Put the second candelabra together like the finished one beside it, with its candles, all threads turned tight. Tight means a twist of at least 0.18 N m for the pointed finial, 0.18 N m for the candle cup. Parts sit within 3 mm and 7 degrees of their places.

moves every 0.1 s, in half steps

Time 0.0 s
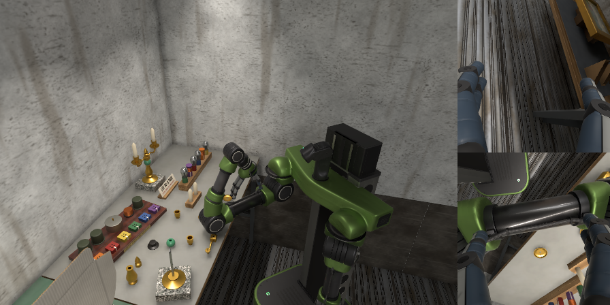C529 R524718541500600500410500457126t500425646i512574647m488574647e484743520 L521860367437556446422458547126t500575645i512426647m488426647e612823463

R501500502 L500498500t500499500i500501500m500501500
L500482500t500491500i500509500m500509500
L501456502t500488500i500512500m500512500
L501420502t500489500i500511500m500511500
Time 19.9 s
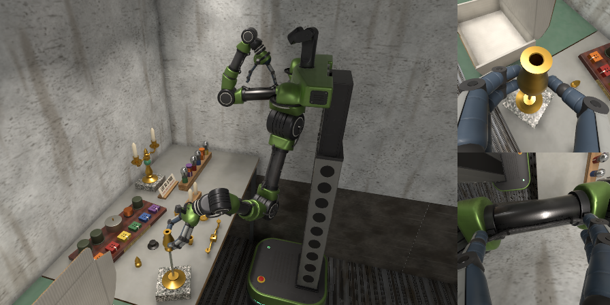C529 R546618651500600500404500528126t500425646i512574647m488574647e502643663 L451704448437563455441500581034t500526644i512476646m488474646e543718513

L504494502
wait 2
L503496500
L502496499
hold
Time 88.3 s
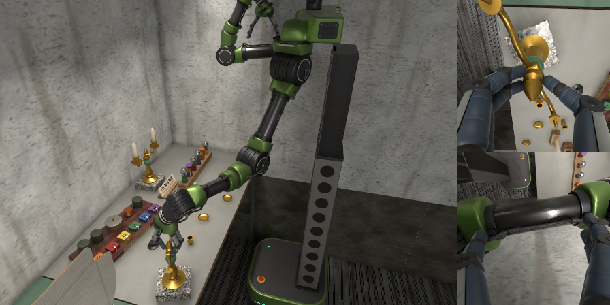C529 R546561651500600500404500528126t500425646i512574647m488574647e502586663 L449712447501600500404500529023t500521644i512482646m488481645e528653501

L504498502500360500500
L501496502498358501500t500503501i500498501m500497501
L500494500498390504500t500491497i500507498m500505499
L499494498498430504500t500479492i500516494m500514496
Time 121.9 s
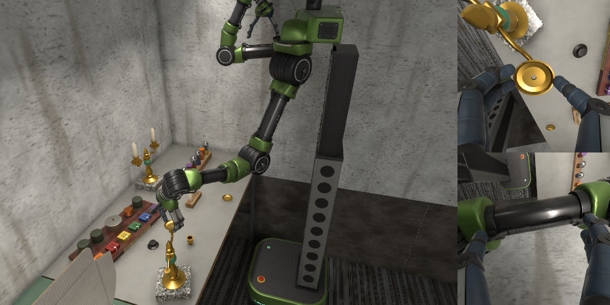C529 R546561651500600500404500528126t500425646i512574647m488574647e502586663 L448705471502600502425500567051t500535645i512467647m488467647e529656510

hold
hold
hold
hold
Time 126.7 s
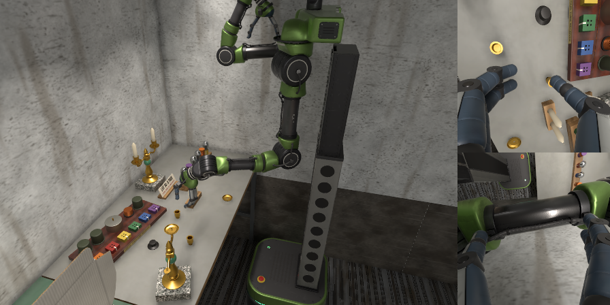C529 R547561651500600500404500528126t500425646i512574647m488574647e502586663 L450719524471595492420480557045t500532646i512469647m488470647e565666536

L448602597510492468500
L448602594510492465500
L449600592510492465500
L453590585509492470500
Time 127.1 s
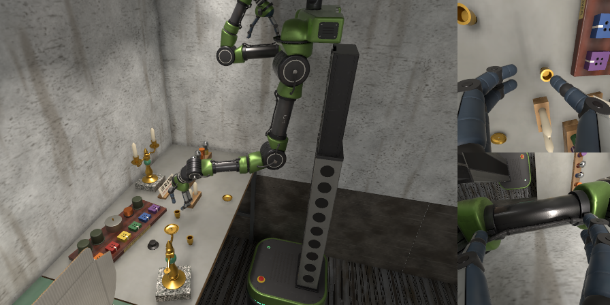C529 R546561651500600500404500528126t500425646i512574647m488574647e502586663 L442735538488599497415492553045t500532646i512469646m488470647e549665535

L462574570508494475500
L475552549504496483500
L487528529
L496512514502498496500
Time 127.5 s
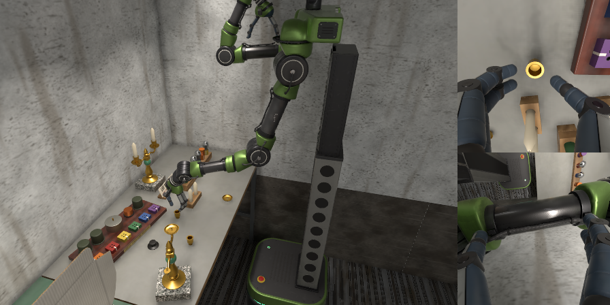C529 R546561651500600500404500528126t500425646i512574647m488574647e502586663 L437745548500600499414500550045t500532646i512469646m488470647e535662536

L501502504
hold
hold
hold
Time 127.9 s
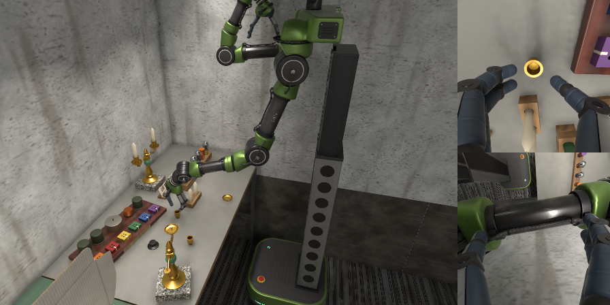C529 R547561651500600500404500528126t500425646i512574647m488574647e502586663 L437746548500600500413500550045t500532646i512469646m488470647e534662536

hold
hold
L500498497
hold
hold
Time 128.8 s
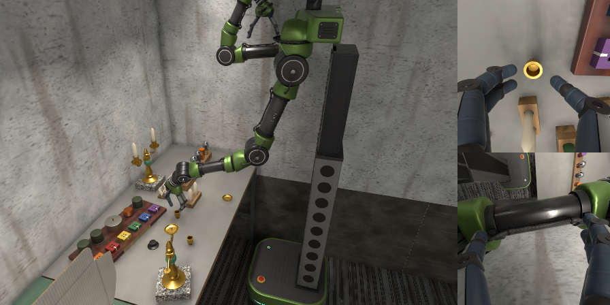C529 R547561651500600500404500528126t500425646i512574647m488574647e502586663 L437747548501600500413501550045t500532646i512469646m488470647e534662536

L500548500
L502550499
L503544500
L503536500
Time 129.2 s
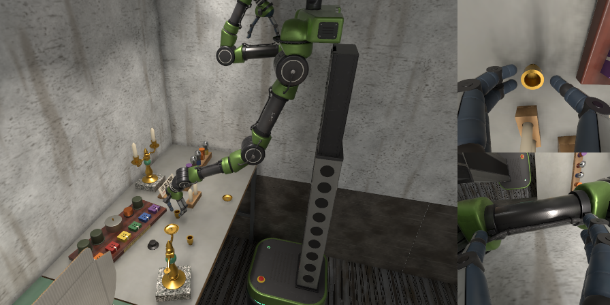C529 R546561651500600500404500528126t500425646i512574647m488574647e502586663 L437755548501600500413501550045t500532646i512469646m488469647e530661536

L503524500
hold
hold
hold
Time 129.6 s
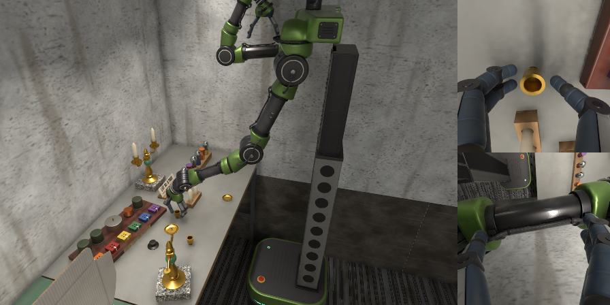C529 R547561651500600500404500528126t500425646i512574647m488574647e502586663 L437757548500600500413500550045t500532646i512469646m488469647e528660536

hold
Lt500496500i500504500m500504500
Lt500488500i500512500m500512500
Lt500488500m500512500
Lt500489500i500511500m500511500
Lt500496499i500503499m500503499
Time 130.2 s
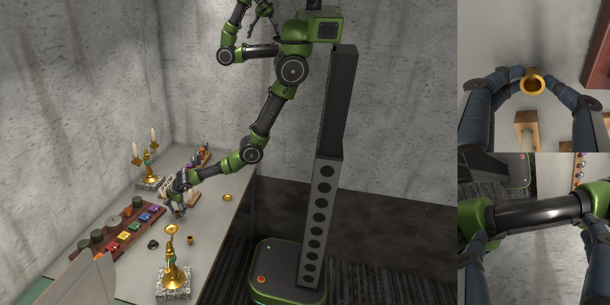C529 R546561651500600500404500528126t500425646i512574647m488574647e502586663 L437757548500600500413500550023t500520646i512480647m488480647e528660536

Lt500493497i500505498m500505498
Lt500489495i500507497m500508497
Lm500509497
L503494500t500490497i500508498m500510497
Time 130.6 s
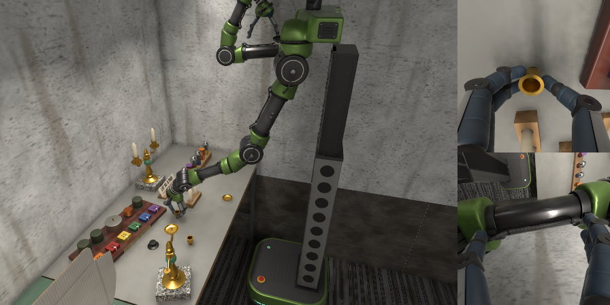C529 R546561651500600500404500528126t500425646i512574647m488574647e502586663 L437757548500600500413500550020t500518644i512481646m488480646e528660536

L501476502
L500454503
L495426512501498502500
L491404520500496500500
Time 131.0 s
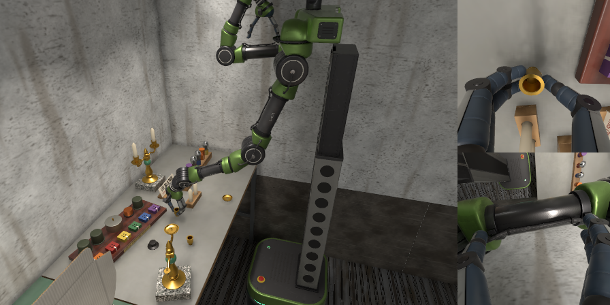C529 R546561651500600500404500528126t500425646i512574647m488574647e502586663 L436752548500600500413500550020t500518645i512481646m488481646e531661536

L483382530500494500500t500489496i500509497m500511497
L480370535500494500500
L476362538500494500500
L478360539500492500500
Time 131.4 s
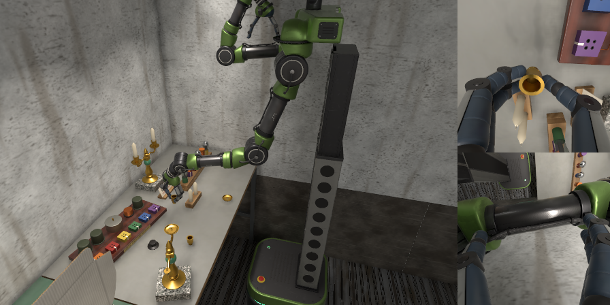C529 R547561651500600500404500528126t500425646i512574647m488574647e502586663 L433734553500600500412500547020t500518645i512482646m488481647e534662538

L478358539500492500500
L478358539500492500500
L478358539500492500500
L479366538500492500500
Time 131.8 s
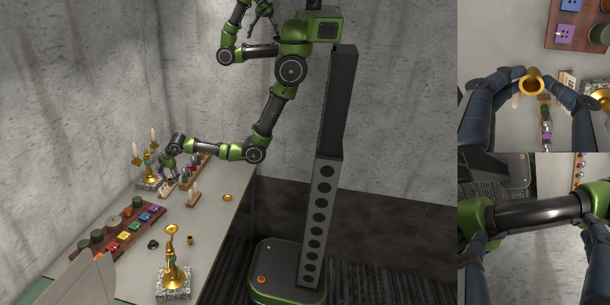C529 R546561651500600500404500528126t500425646i512574647m488574647e502586663 L429713559500600500410500544020t500518645i512482646m488481647e531661539

L481384531
L486410524500496500500
L494442515
L498468507
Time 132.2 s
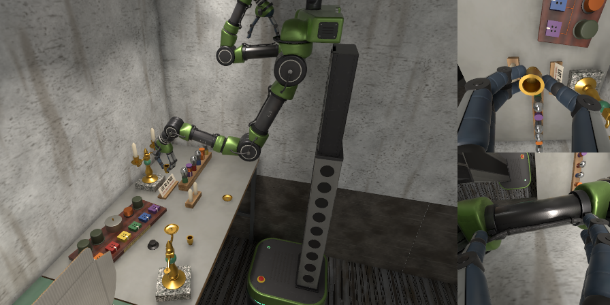C529 R546561652500600500404500528126t500425646i512574647m488574647e502586663 L427697563499600500409500541020t500518645i512482646m488481647e527659541

hold
hold
hold
hold
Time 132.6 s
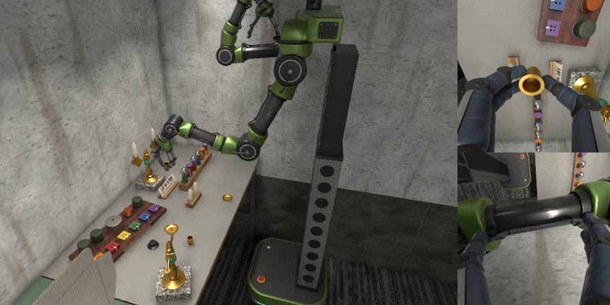C529 R546561651500600500404500528126t500425646i512574647m488574647e502586663 L426696564500600500409500541020t500518645i512482646m488481647e526659542

B500501501
B498506509
B496515525
B492525542
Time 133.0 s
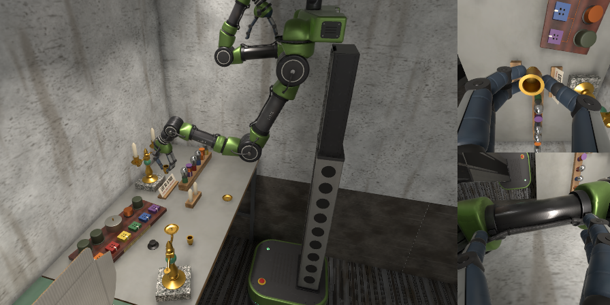C529 R544562648500600499403500524126t500425646i512574647m488574647e500586657 L428695554500600499407500537020t500518645i512482646m488481647e527659537

B490534556
B487540565
B487542569
B487540567
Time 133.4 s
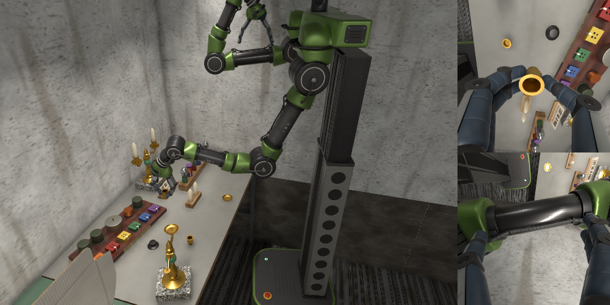C529 R533561615500600500400500505126t500425646i512574647m488574647e489586621 L437696503500600500402500519020t500518645i512482646m488481647e538659509

B489535559
B491527546
B494517529
B498507512
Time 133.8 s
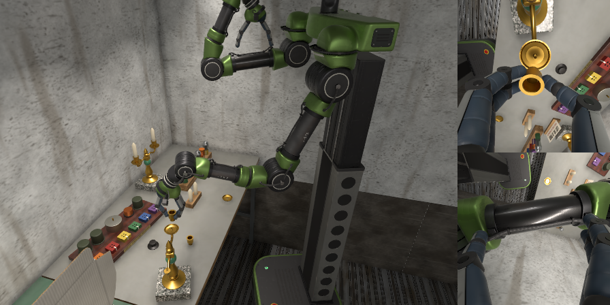C529 R531561597500600501400500493126t500425646i512574647m488574647e485586596 L449696474499600500400499507020t500518645i512482646m488481647e549659489

hold
hold
hold
hold
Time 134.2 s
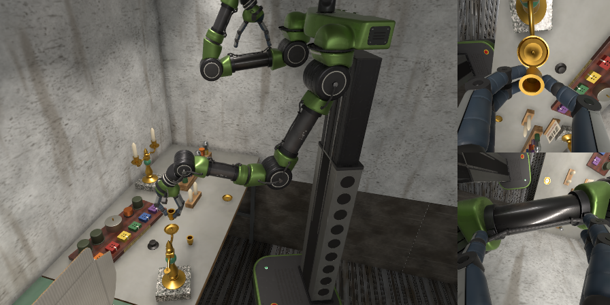C529 R530562600500600500400500493126t500425646i512574647m488574647e485586595 L447696476500600500400500507020t500518645i512482646m488481647e549659489

hold
hold
hold
hold
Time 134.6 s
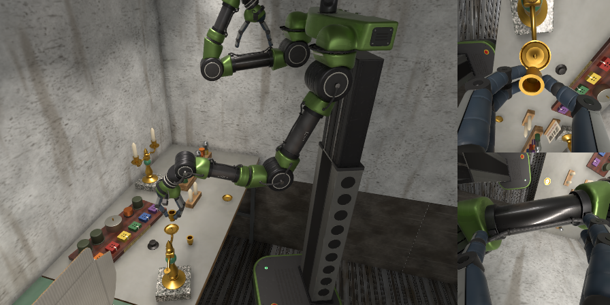C529 R531561598500600500400500493126t500425646i512574647m488574647e485586594 L448696475500600500400500507020t500518645i512482646m488481647e549659489

hold
Lm500511495
hold
hold
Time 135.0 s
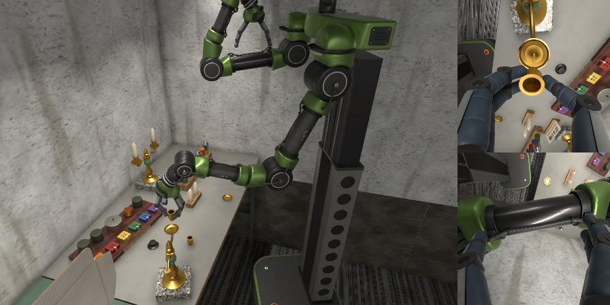C529 R530561599500600500400500493126t500425646i512574647m488574647e485586594 L448696475500600500400500507020t500518645i512482646m488481646e549659489

hold
L501508486
L500520474500498500500
L499530470
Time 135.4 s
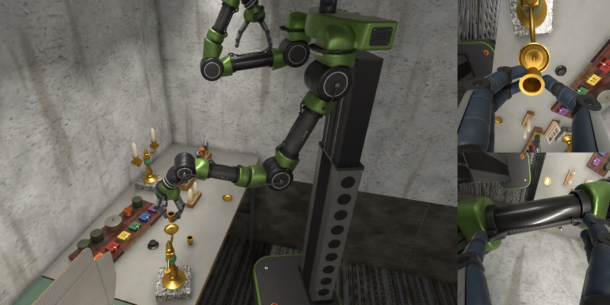C529 R531561599500600500400500493126t500425646i512574647m488574647e485586594 L448698473500600500400500507020t500518645i512482646m488481646e549659488

L500532474
L502524483
hold
hold
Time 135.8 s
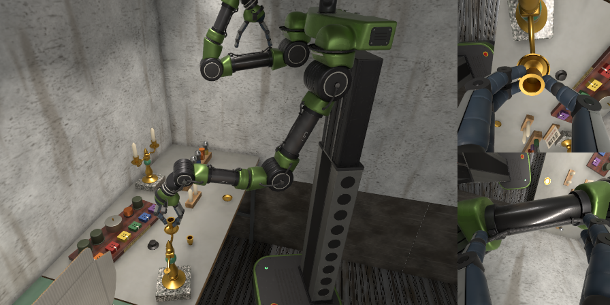C529 R530561599500600500400500493126t500425646i512574647m488574647e485586594 L447701470500600500400500506020t500518645i512482646m488481646e549659487

hold
hold
hold
L498498501
L497498503
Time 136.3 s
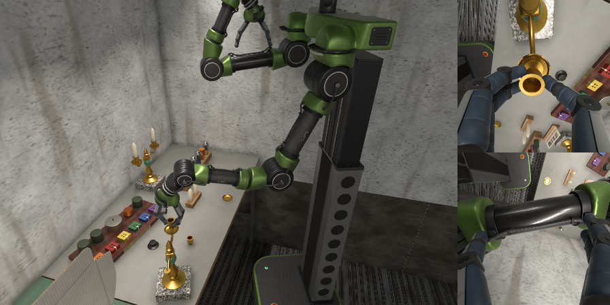C529 R530561599500600500400500493126t500425646i512574647m488574647e485586594 L447702470500600500400500506020t500518645i512482646m488481646e549659487

L497500503
L500502503
L501506502
L504508502
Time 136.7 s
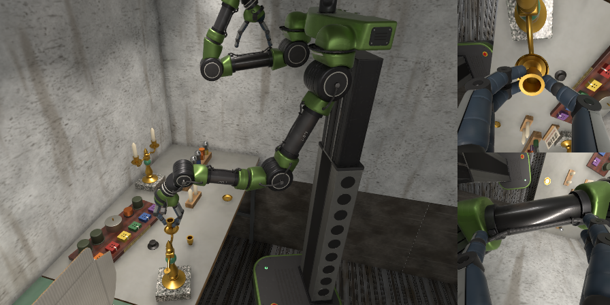C529 R530561599500600500400500493126t500425646i512574647m488574647e485586594 L447702471500600500400500506020t500518645i512482646m488481646e549659487

L504512502
L503514500
hold
hold
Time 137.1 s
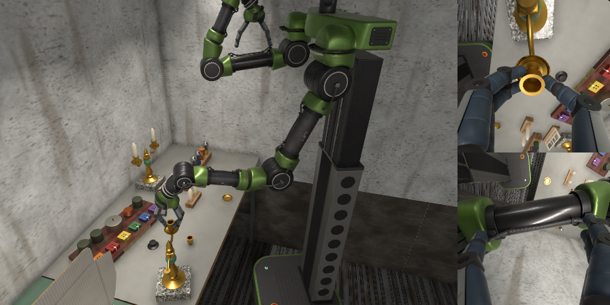C529 R530561599500600500400500493126t500425646i512574647m488574647e485586594 L447704471500600500400500506020t500519645i512482646m488481646e549659487

hold
hold
L504500502500546500500t500491497i500508497m500509497
L503500503500592500500t500492498i500507498m500508498
L503500503500632500500t500493498i500506498
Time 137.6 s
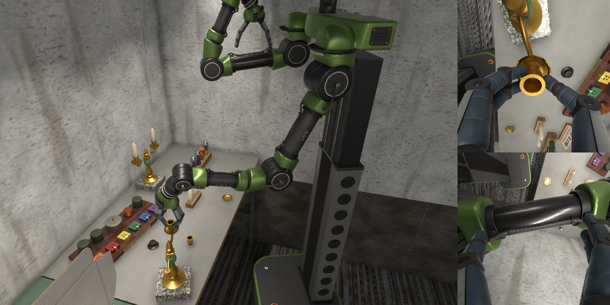C529 R530561599500600500400500493126t500425646i512574647m488574647e485586594 L447705471501600499405501531020t500519645i512482646m488482646e548658486

L503500503500650500500m500507499
L503500503501656502500t500493498i500505499m500506499
L503500503501658502500i500504499
L503500503503658500500t500494498m500505498
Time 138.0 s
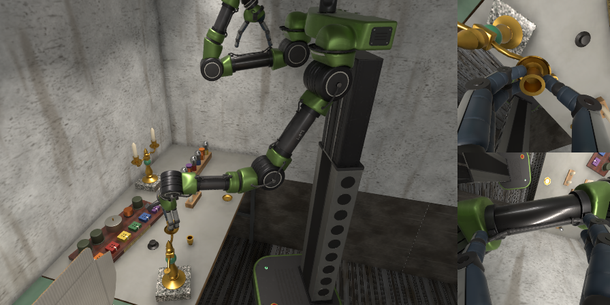C529 R531561599500600500400500493126t500425646i512574647m488574647e485586594 L447705471500600498457502590021t500520645i512482646m488482646e539653481

L503500503503652500500t500496499i500503499m500504499
L503500503504618499500t500499500i500501500m500501500
L503500503504570499500t500501500i500499500m500499500
L501500502502494499500t500502500i500498500m500498500
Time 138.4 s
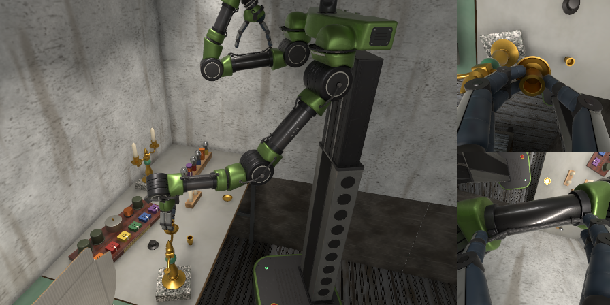C529 R530561599500600500400500493126t500425646i512574647m488574647e485586594 L447705471499600500514500599023t500521645i512481646m488480646e529646478

L503500500500426500500t500503500i500497500m500497500
L503498500499376498500t500503500i500497500m500497500
L504498499500354500500
L504496502501346502500t500502500
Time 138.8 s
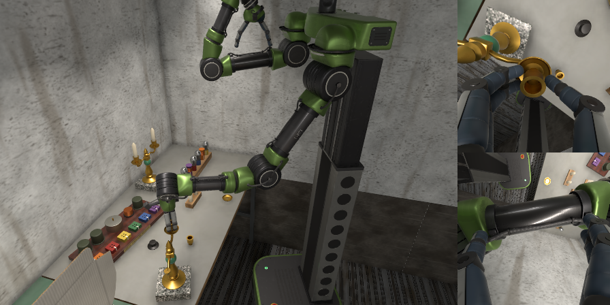C529 R530561599500600500400500493126t500425646i512574647m488574647e485586594 L447705471501600499456501590029t500524645i512478646m488477646e536651480

L501496502503344503500i500499500m500499500
L501496502503342503500i500499500
L500496500501348504500t500496500i500503500m500504500
L500496503501384504500t500496499i500502500m500503500
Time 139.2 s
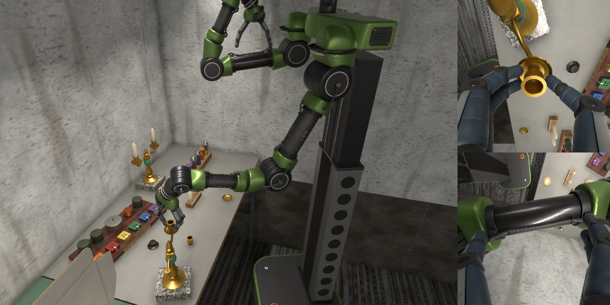C529 R531561599500600500400500493126t500425646i512574647m488574647e485586594 L447705470501600500404501529028t500523646i512478646m488478647e547657485

L500496503501434504500t500487495i500510497m500510497
L501498504500508503500t500477490i500518494m500518494
L501498502500574500500t500478490i500517494m500518493
L503498503500622500500t500482493i500514495m500514495
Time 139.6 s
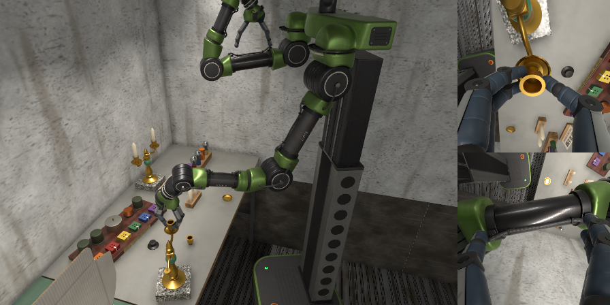C529 R530561599500600500400500493126t500425646i512574647m488574647e485586594 L447705471501600500405501531019t500519644i512482645m488482645e548658486

L503496503500646500500i500513496m500513496
L503496503501656502500t500483494i500512496m500512496
L503496503501660502500t500484494
L503496503503660500500m500512496
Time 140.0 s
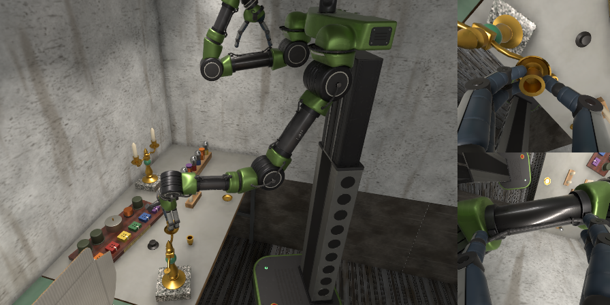C529 R530561599500600500400500493126t500425646i512574647m488574647e485586594 L447705471500600498456502590020t500519644i512482645m488482646e539653481

L503496503503654500500t500488496i500509497m500509497
L501496502504620499500t500496499i500503499m500503499
L501496502504570499500t500501500i500499500m500499500
L501496502503494500500t500502500i500498500m500498500
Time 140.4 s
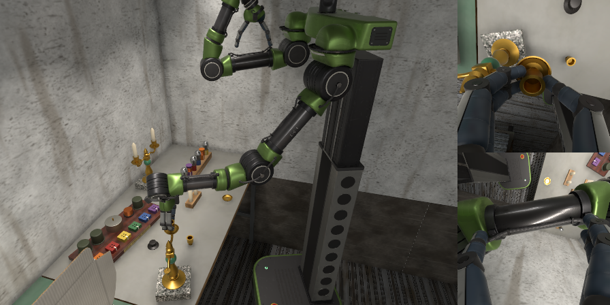C529 R530561599500600500400500493126t500425646i512574647m488574647e485586594 L447705471500600499513501599023t500520644i512481646m488481646e529646478

L501498502501426502500t500502500i500498500m500498500
L503498500501378502500
L503498500501354502500
L503496500503346500500
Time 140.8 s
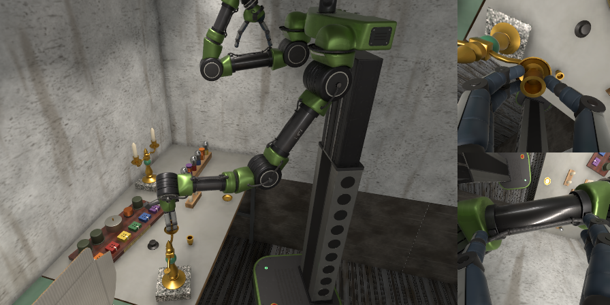C529 R530561599500600500400500493126t500425646i512574647m488574647e485586594 L447705471500600499456501590026t500522644i512479646m488479646e536651480

L503496500501344502500
L501496502503342503500
L501498502501350504500t500503501i500502501m500502501
L500496503501384504500t500496499i500503499m500504499
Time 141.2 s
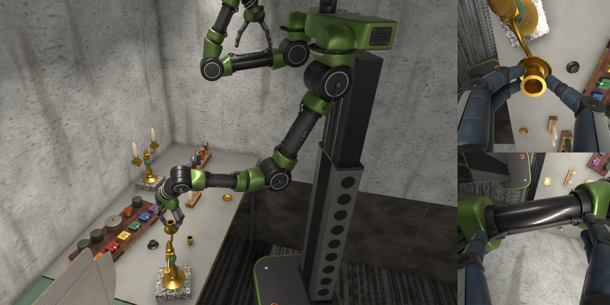C529 R530561599500600500400500493126t500425646i512574647m488574647e485586594 L447705470501600500404501530027t500524645i512480646m488480646e547657485

L500496503501426504500t500484495i500511497m500512497
Lt500474489i500519493m500520492
L501498502500484503500t500482493i500514495m500515494
Lt500482493i500515495m500516494
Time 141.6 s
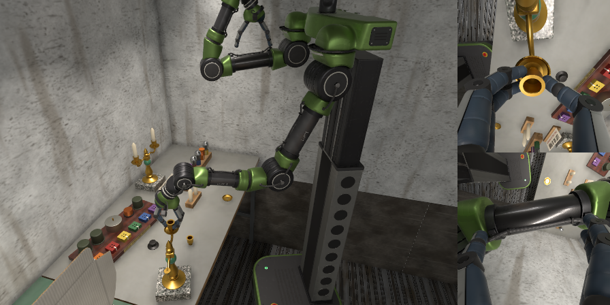C529 R530561599500600500400500493126t500425646i512574647m488574647e485586594 L447705471500600500400500507019t500519644i512483645m488482646e549659487

Lt500484494i500514496m500515495
Li500513496
Lt500485494m500514495
Lt500486495i500512496m500513496
Li500511496m500512496
L501498502500524500500t500488496
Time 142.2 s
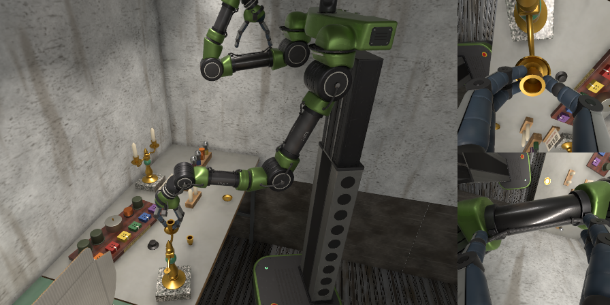C529 R530561599500600500400500493126t500425646i512574647m488574647e485586594 L447705471500600500400500506020t500519644i512483646m488482646e549659487

L503498503500568500500i500510496m500511496
L503498503500612500500
L501498504500640500500t500488496i500509497m500510497
L501498504500654500500
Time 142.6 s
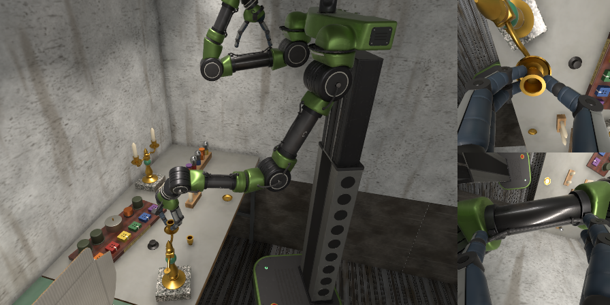C529 R530561599500600500400500493126t500425646i512574647m488574647e485586594 L447705471501600499418501557020t500519644i512483646m488482646e546657485

L501498504501658502500
L503496503503658500500
L503496503503658500500t500489496
L503496503503636500500t500494498i500505498m500505498
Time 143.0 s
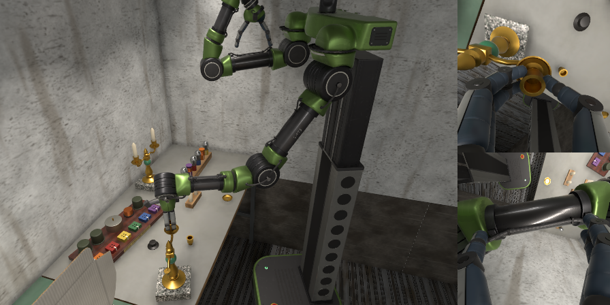C529 R531561599500600500400500493126t500425646i512574647m488574647e485586594 L447705471500600498487502599020t500519644i512483646m488482646e534650480

L503496503503596500500t500499500i500500501m500500501
L503496503503530500500t500501500i500499500m500499500
L501498502500456500500t500503500i500498500m500498500
L500498500500398500500i500498499m500498499
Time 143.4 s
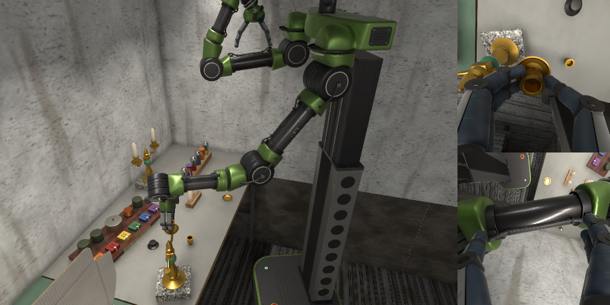C529 R530561599500600500400500493126t500425646i512574647m488574647e485586594 L447705471500600499501501600025t500522644i512480646m488480647e529646478

L501498502500364500500
L501496502501350502500i500499500
L501496502503344503500
L503498500503342503500i500498501m500498501
